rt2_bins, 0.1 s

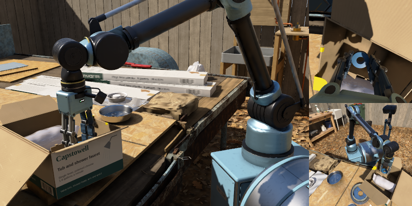R 108 733 188, 0 -1 -100, -63 77 0, 52. Camera -749 749 594, 91 -25 -33, -28 -96 -2

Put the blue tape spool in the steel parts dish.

0 130 126 146 128 128 128 166
